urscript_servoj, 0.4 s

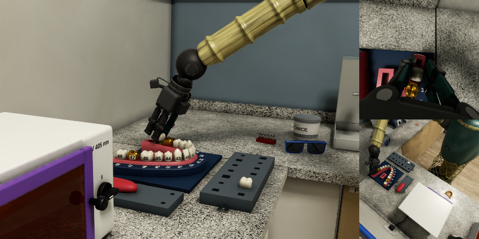R joints 122 26 32 87 -70 -30 38, 949 -208 78, 45 12 -88, 16 -99 -4, 28. Torso joints 666. Base. Camera 117 578 380, 67 -71 -23, -72 -69 2
servoj([2.1255, 0.4602, 0.5626, 1.5201, -1.2286, -0.5237, 0.6692])
rq_move(191)
set_torso([0.666])
set_base([0.000, 0.000, 0.0000])

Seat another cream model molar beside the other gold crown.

servoj([2.1636, 0.3991, 0.4654, 1.5649, -1.3413, -0.4252, 0.8197])
rq_move(255)
